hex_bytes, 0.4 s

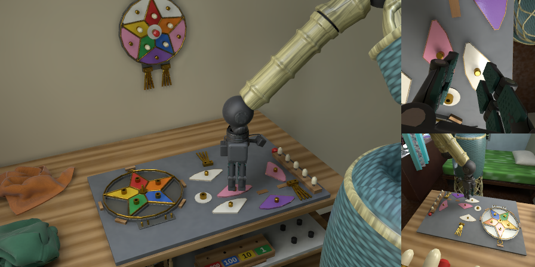R 87 749 1041, -1 100 -1, -4 -1 -100, 40. Camera 1626, -1 49 87, 100 3 0

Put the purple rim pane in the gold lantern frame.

C1883D8667FD7FF841A64
